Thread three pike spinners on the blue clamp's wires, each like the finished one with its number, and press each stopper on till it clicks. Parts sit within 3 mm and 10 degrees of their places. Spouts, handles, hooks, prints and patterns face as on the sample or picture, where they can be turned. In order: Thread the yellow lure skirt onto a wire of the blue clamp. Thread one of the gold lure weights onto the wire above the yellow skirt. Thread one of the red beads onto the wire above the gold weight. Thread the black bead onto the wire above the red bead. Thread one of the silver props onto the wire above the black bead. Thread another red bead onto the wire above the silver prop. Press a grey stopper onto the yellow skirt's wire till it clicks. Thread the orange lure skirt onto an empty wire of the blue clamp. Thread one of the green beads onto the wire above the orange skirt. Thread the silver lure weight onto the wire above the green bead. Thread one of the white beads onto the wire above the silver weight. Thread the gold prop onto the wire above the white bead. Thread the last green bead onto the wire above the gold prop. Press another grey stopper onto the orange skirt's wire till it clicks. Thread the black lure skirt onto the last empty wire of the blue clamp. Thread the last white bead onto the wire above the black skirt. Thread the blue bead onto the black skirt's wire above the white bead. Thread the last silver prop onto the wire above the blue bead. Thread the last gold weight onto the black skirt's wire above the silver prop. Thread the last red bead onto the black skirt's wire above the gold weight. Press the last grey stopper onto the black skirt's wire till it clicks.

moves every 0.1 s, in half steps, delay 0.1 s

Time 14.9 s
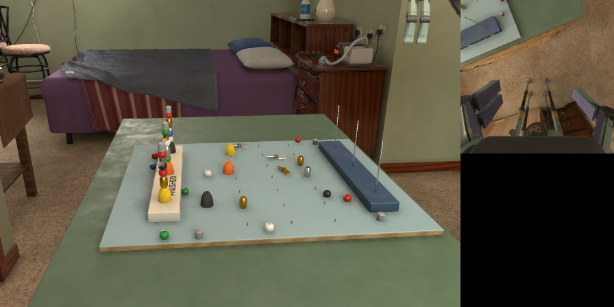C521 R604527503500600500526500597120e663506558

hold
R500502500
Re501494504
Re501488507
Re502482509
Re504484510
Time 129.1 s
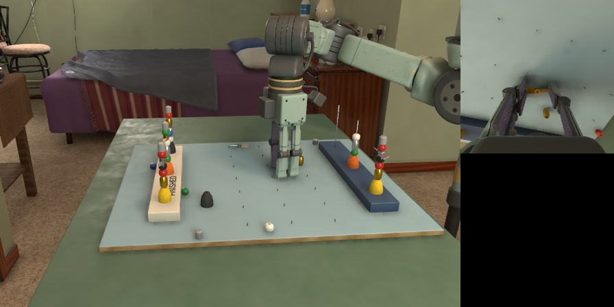C521 R524580444500600500466500594041e562531525

R506468500
R524444497500506500500
R544428496502510499500
R561420494502514499500
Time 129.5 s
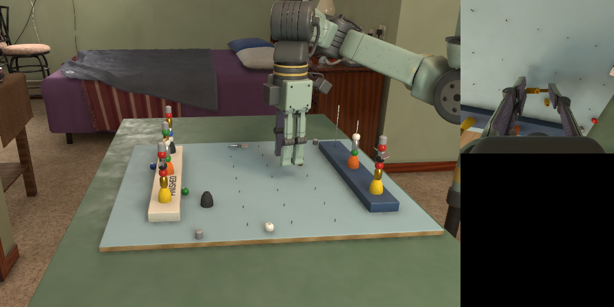C521 R526573444500600500467500594041e563527525

R573420495499516498500
R581426493499518498500e536446505
R584430493500518497500
R583442492500518497500
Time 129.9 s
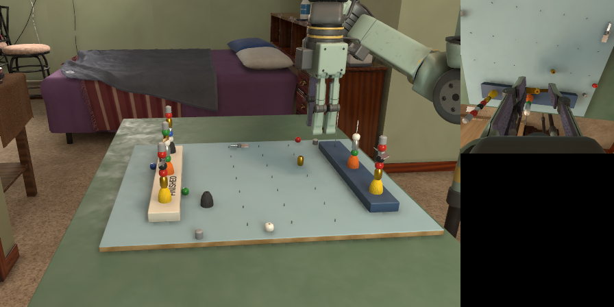C521 R543555442499600500479500598041e569517526

R574458494500516497500
R554480495500512497500
R536498498500508497500
R517508498
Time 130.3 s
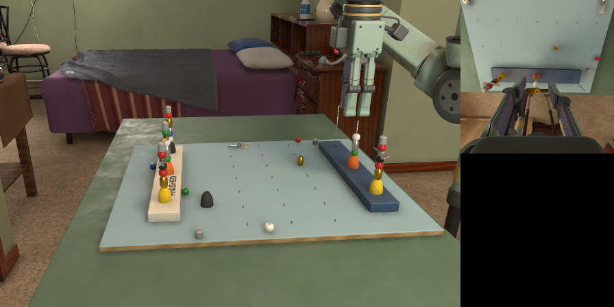C521 R556548441500600500489500599041e575509526

R507508499500502500500
hold
R500502500
hold
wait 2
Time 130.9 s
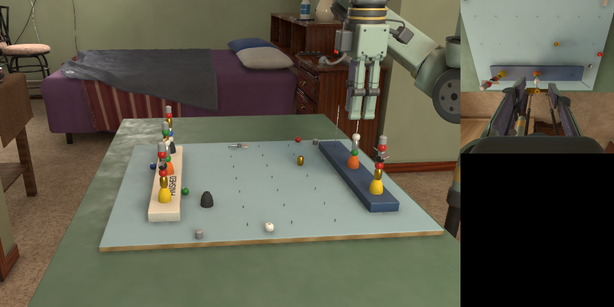C521 R558549441500600500490500600041e576510527

R500504500
R499508498
R499510498
R502510499e504500502
R502510499e505500503
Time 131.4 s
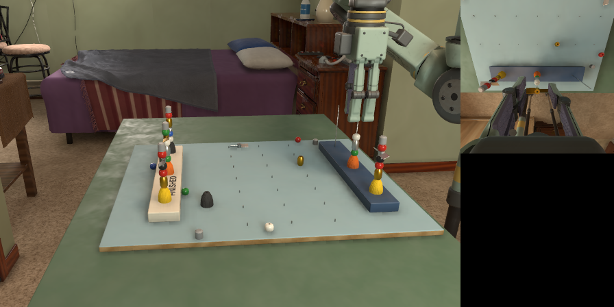C521 R558551441500600500490500600041e575510527

R500508500e503502503
R498506501e500502503
hold
hold
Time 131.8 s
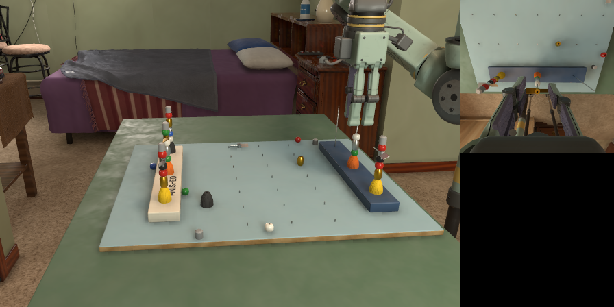C521 R558552441500600500490500600041e576510527

hold
R500512500
R500522500
R502526499
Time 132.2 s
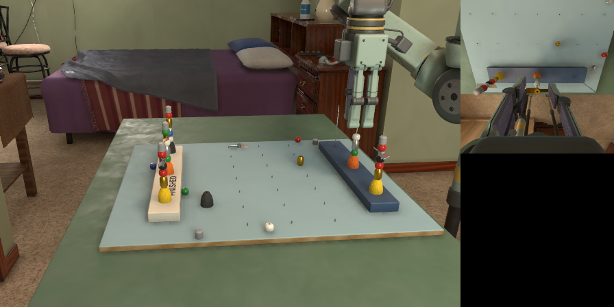C521 R558554441500600500490500600041e576510527

R502520499
R500512500
R500508500500500500510
hold
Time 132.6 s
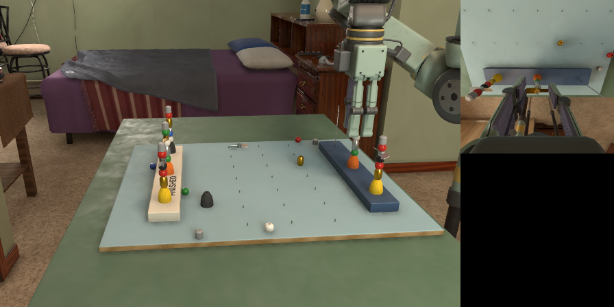C521 R558558441500600500490500600041e575512528

hold
hold
hold
hold
R496484501500500500471
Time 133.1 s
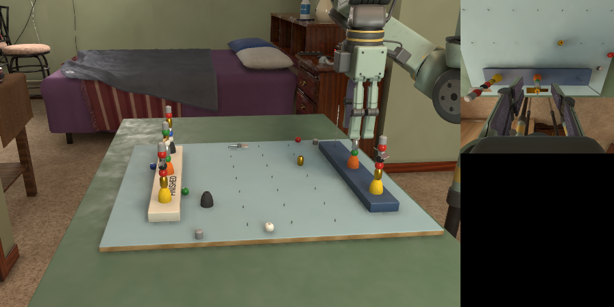C521 R558558441500600500490500600051e575512528

R487472498
R462474490
R435484480500502500500e474484473
R412496475e461488465
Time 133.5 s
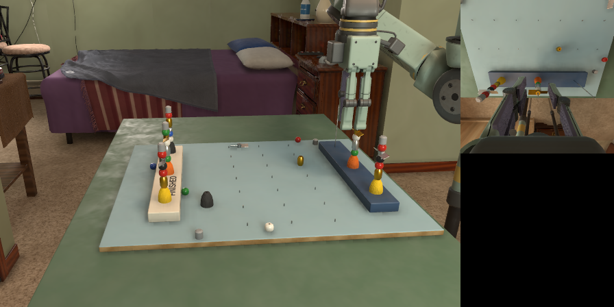C521 R552554439500600500490500600036e574511526

R401504472500504500500e452494460
R396510468e449498457
R394516470500502503500
R396520471500502503500
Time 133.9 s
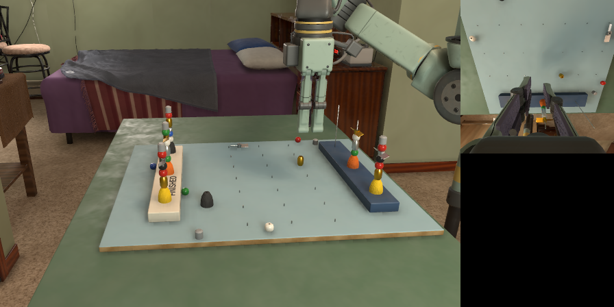C521 R532555433501600500493500600022e564509518

R396522471500504503500
R397526470
R396528468500502503500
R397530470500502503500
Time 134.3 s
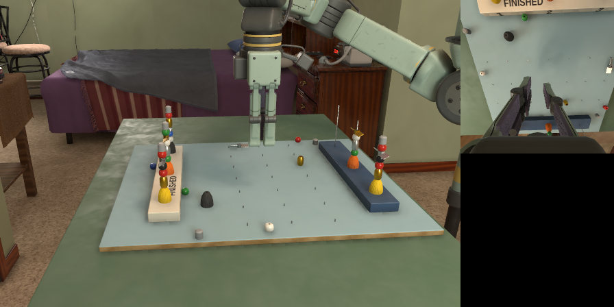C521 R510559427501600500495500600022e553512507

R399534471500504503500
R407538475
R419538477
R443534483
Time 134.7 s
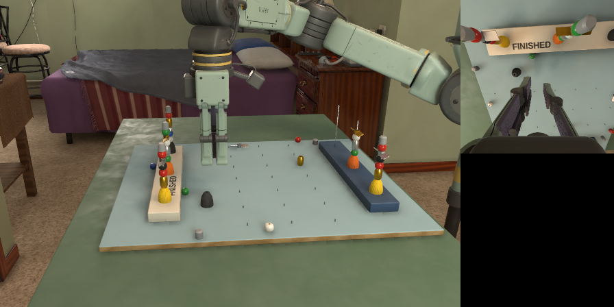C521 R490566422501600500497500600022e543517495

R465526490
R483518496498502501500
R492512497
hold
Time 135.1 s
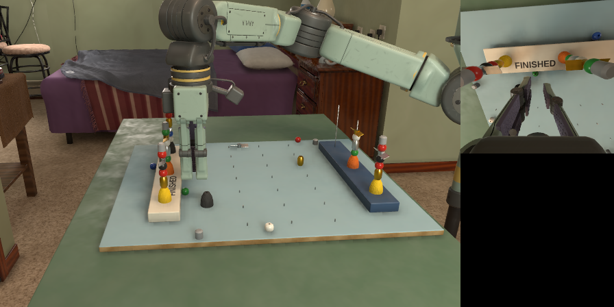C521 R484571420501600500497500600022e540521490

hold
hold
hold
hold
R501518502500498500500
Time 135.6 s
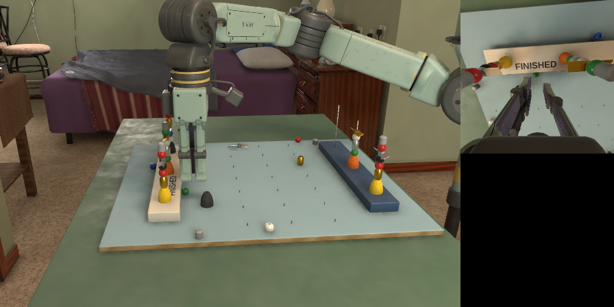C521 R483572420500600500498500600022e540522490

R503536500500496500500
R502538499
R500528500
R500516500
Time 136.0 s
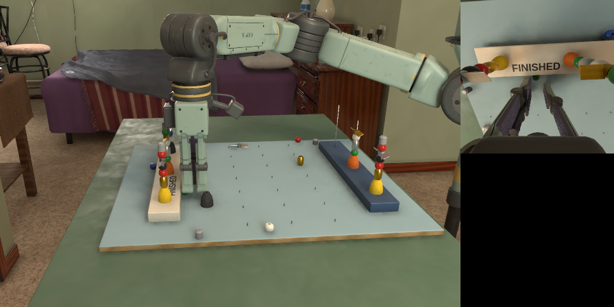C521 R484578420500600500496500600022e539524491

R501510502
R501504504
R499502508500502500500
R498500513500504500500
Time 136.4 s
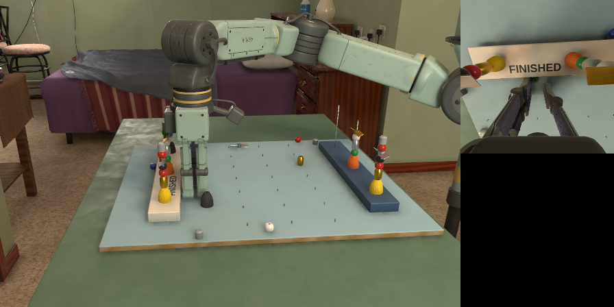C521 R484580420500600500496500600022e539525491

R499500514500508500500
R500500516500510500500
R500500516500510500500
R500500516500512500500
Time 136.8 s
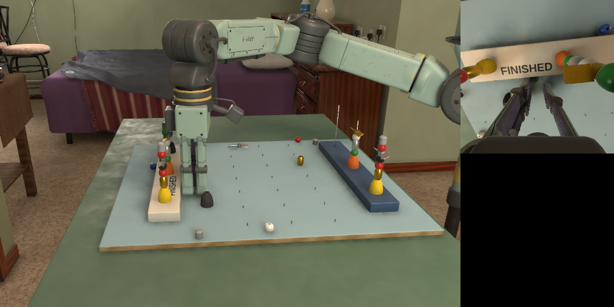C521 R484580423500600500502500600022e540525493

R502500514500516500500
R503500516500520500500
R503500516500524500500
R503500516500528500500
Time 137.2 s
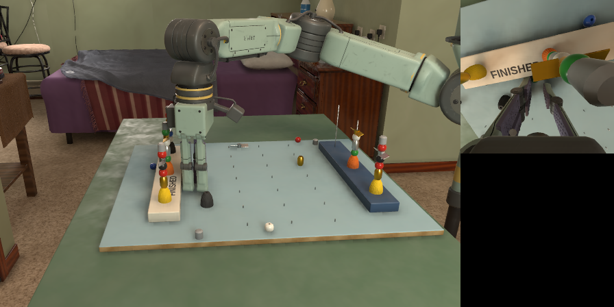C521 R484580426500600500512500599022e541525496

R503500513500532500500e509488511
R505500512500536500500e509484508
R505500509500536500500
R505500509500534500500
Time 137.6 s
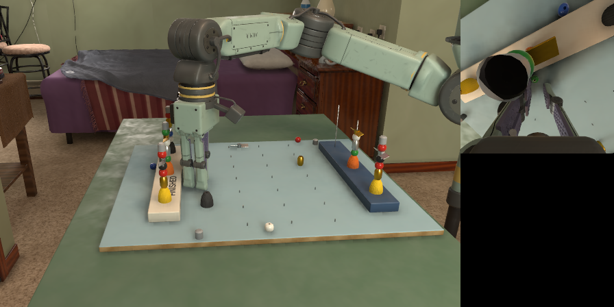C521 R485580429500600500537500593022e543522498

R505498509500530500500
R506498510500518500500
R508500512
R508502512
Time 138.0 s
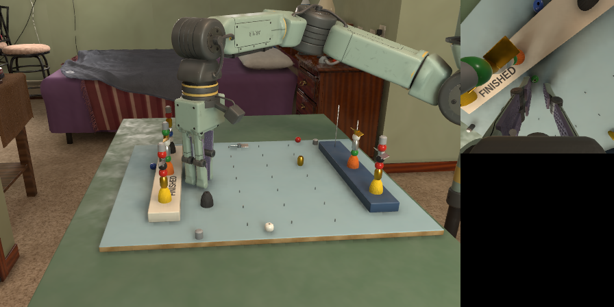C521 R486580431500600500553500585022e545521500

R508500512
R506500510
R505500506
R501500502
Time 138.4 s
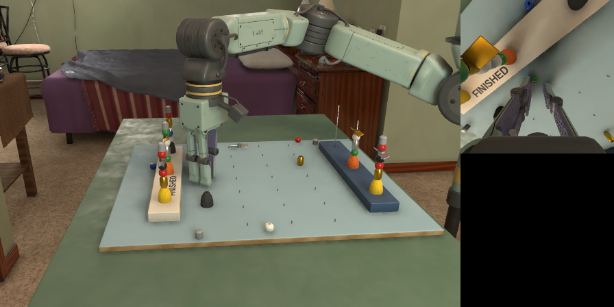C521 R488580434500600500553500585022e546521502

R497496497
R497484497
R499474498500496500506
R498476501500486500500
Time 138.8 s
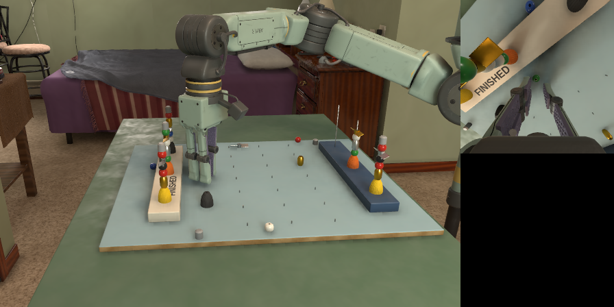C521 R487578433500600500552500585022e546520502

R494486502500476500500
R493494504500468500500
R493494504500464500500
R493494504500462500500
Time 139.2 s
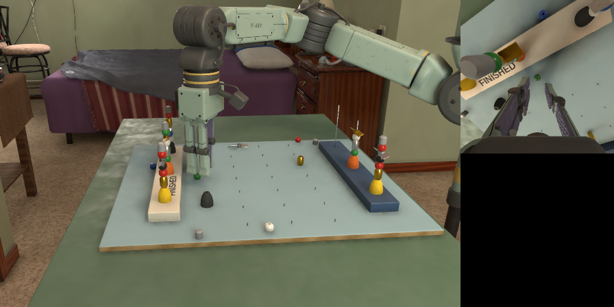C521 R486575434500600500536500593028e546520502

R493494504500460500500
R493496504500460500500
R491494505501460502500
R493494504501464502500
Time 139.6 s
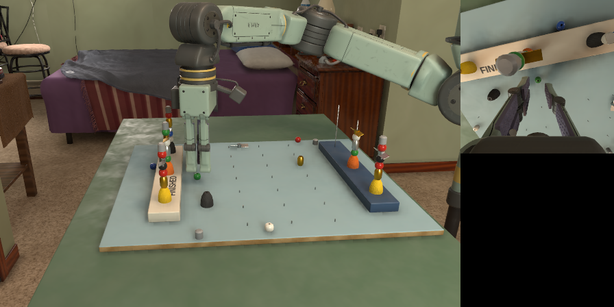C521 R485574435500600499508501600028e545522502

R493492504500468500500
R494494502500476500500
R497496503500484500500
R500498500500490500500
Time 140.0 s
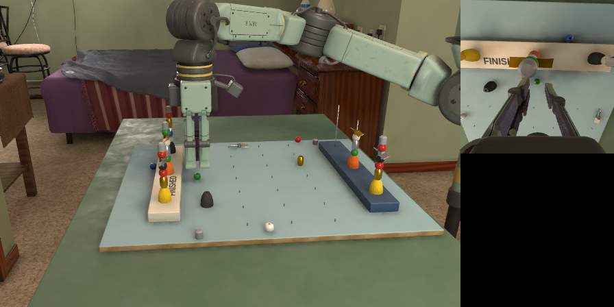C521 R483572435500600500488500599028e545522501

R498496501
R500498500500498500500
hold
hold
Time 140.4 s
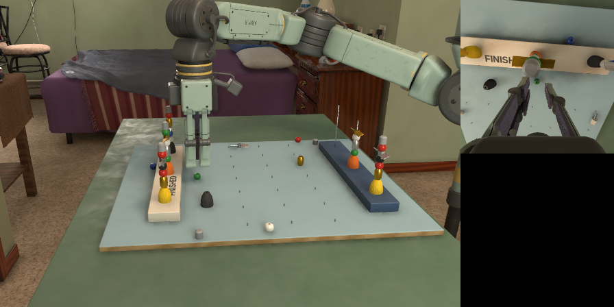C521 R483572435500600500483500599028e545522501

hold
R503508500500506500500
R506518500502510499500
R506526500502510499500
R504528499500508500500
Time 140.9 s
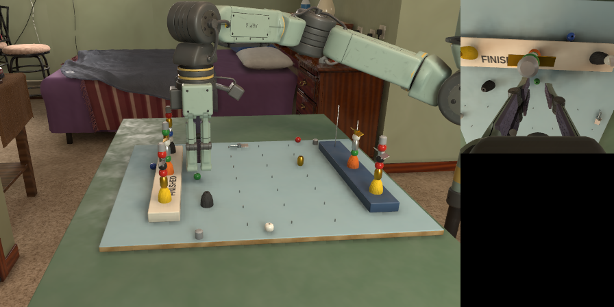C521 R484574436500600500488500599028e545523501

R503524500
R502518499
R500512500
R500508500
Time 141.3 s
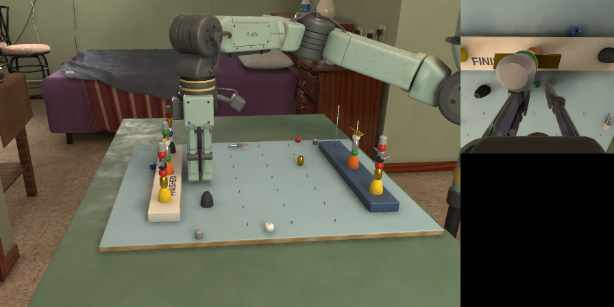C521 R485579435500600500490500600028e545525502

hold
hold
R500500500500500500480
R500502500
hold
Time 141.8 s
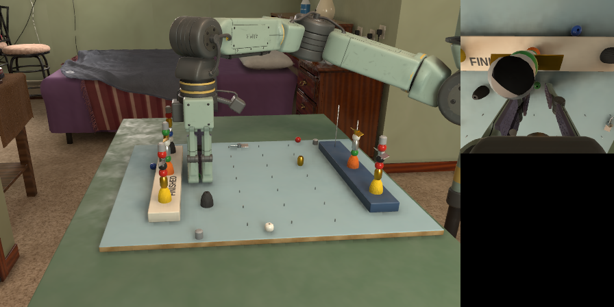C521 R485579435500600500490500600028e545525503

hold
hold
hold
hold
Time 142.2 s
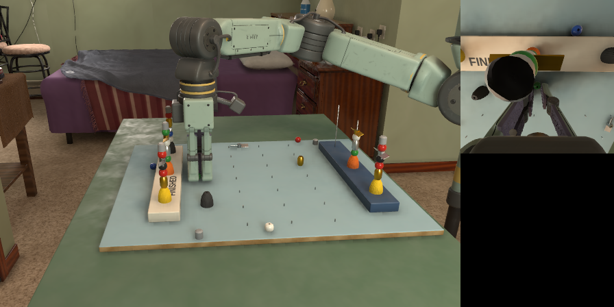C521 R485580435500600500490500600013e545526503

hold
R503486500
R511470501
R535454504
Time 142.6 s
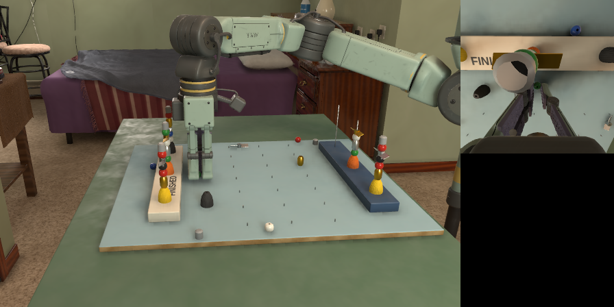C521 R485578435500600500490500600013e545525503

R562446504
R585444506
R597446508
R600450509
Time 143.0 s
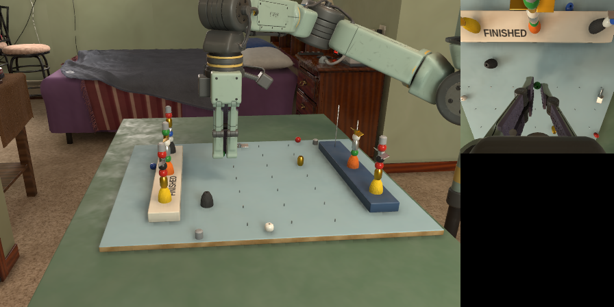C521 R499567436499600500490500600013e551519508

R603454509
R606458509e550468536
R606460509e550470533
R607462508e550474531
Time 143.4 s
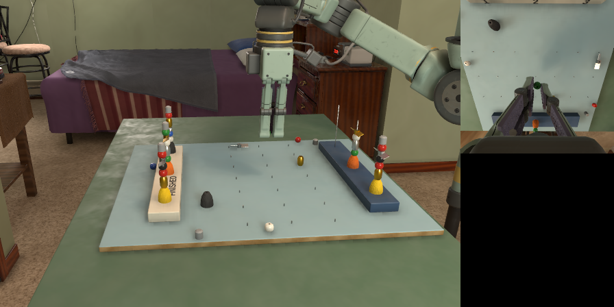C521 R520557438499600500490500600013e561513516

R607464508
R609466509
R609470509
R602480507e544488523
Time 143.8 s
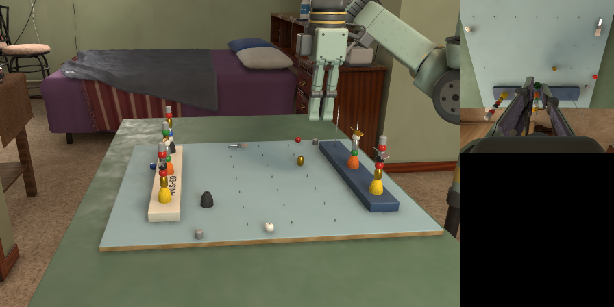C521 R543550440499600500490500600013e571508523

R590488506e538490520
R563496506
R538504504
R518508500
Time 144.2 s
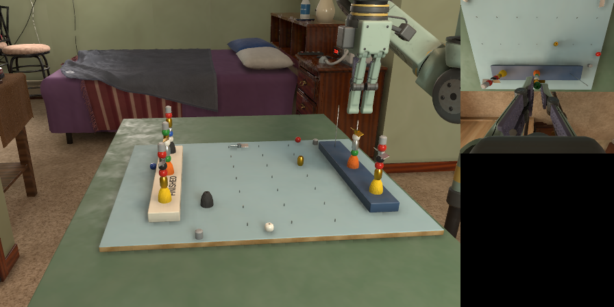C521 R559548441499600500490500600013e579506527

R509508498
hold
R500502500
hold
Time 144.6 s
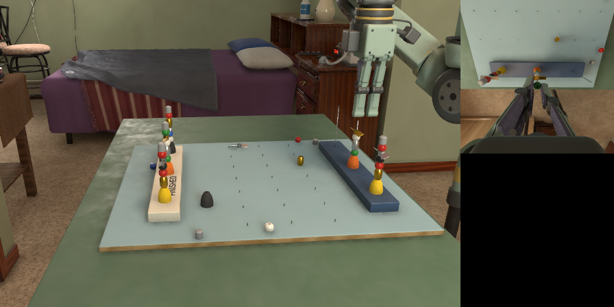C521 R561549441500600500490500600013e580507528

hold
R500502500
R500504500
R500508500
R500510500
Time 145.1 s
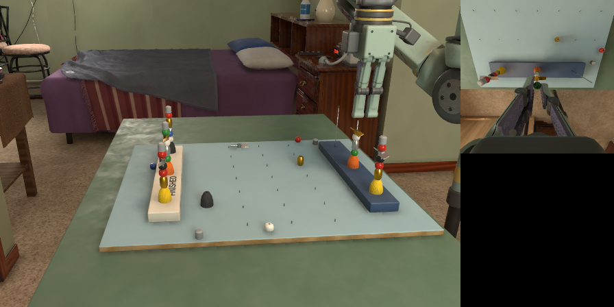C521 R561550441500600500490500600013e580507528

R500510500
R500512500
R500512500
R500512500
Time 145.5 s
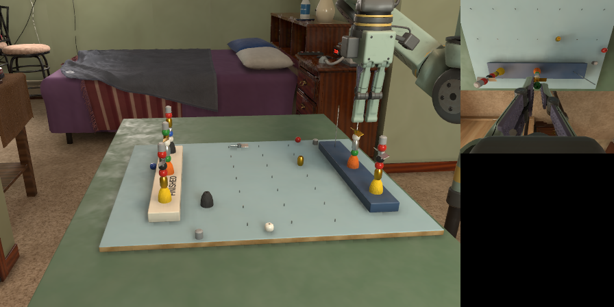C521 R561552441500600500490500600013e579508528

R500510500
R500510500
R500512500
R500512500
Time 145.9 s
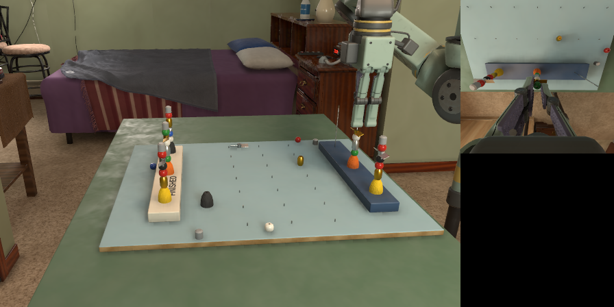C521 R561555441500600500490500600013e579509528

R500508500500500500511
R500504500
hold
hold
